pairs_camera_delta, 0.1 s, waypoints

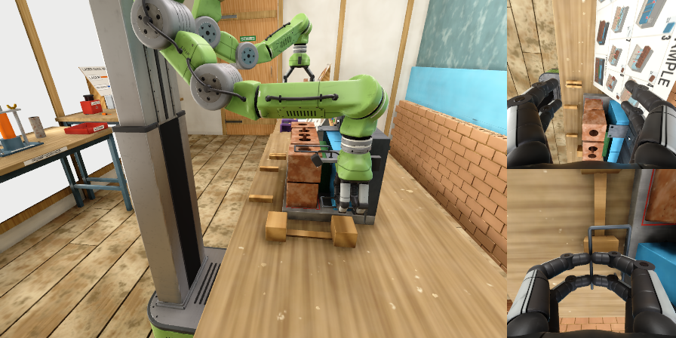R 222 95 579, 4 92 40, 16 -40 90, 0, tips 18 -8 131, 18 7 131, -18 7 131, -18 -8 131. L 209 -377 1141, 3 92 40, 99 3 -13, 98, tips 18 57 146, 18 -57 146, -18 -56 147, -18 57 146. Base. Camera 1167, -3 -92 -40

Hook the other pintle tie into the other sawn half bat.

R: position x=-4 y=-14 z=-6 rotation rx=+0.4 ry=-0.1 rz=+0.2 thumb thumb_x=+0 thumb_y=+5 thumb_z=-3 index index_x=+0 index_y=-11 index_z=-7 middle middle_x=+0 middle_y=-9 middle_z=-6 ring ring_x=+0 ring_y=+10 ring_z=-6 | L: position x=+0 y=+0 z=+0 grip=-1 thumb thumb_x=+0 thumb_y=+0 thumb_z=+0 index index_x=+0 index_y=+0 index_z=+1 middle middle_x=+0 middle_y=+0 middle_z=+0 ring ring_x=+0 ring_y=+0 ring_z=+0 | base forward=+0 left=+0 turn_left=+0.0
